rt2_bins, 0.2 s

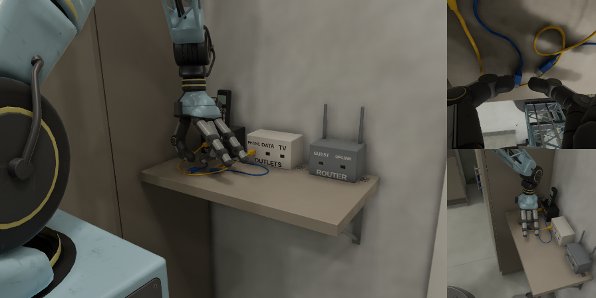R 635 260 27, -13 -10 -99, -3 -99 10, 19, tips 0 -22 158, 30 125 157, 0 20 160, -30 125 156. Camera -29 -351 329, 75 59 -29, 61 -79 -3

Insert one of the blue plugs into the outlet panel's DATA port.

0 128 128 116 128 128 128 223 128 128 128 128 128 128 128 128 128 128 128 128
